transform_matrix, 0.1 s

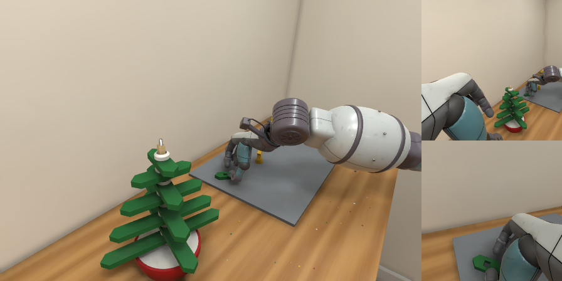R 880 -206 24, 20 31 -93, 84 -54 0, 17, tips 24 32 133, 26 85 135, 9 55 92. L 585 301 323, 6 -48 -87, -91 32 -25, 19, tips 22 -30 153, 23 -85 154, 9 -55 93. Base. Camera 463 260 426, 66 -61 -43, -67 -74 2
right matrix: 0.503 0.842 0.196 0.880 0.782 -0.540 0.312 -0.206 0.368 -0.004 -0.930 0.024; gripper: 0.017; thumb: 0.024 0.032 0.133; index: 0.026 0.085 0.135; middle: 0.009 0.055 0.092
left matrix: -0.402 -0.913 0.064 0.585 -0.814 0.324 -0.483 0.301 0.420 -0.246 -0.873 0.323; gripper: 0.019; thumb: 0.022 -0.030 0.153; index: 0.023 -0.085 0.154; middle: 0.009 -0.055 0.093
base: 0.000 0.000 0.000

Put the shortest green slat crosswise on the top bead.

right matrix: 0.504 0.840 0.202 0.887 0.781 -0.543 0.309 -0.197 0.370 0.002 -0.929 0.012; gripper: 0.012; thumb: 0.024 0.036 0.133; index: 0.026 0.080 0.135
left matrix: -0.402 -0.913 0.064 0.585 -0.813 0.324 -0.484 0.302 0.422 -0.246 -0.873 0.323
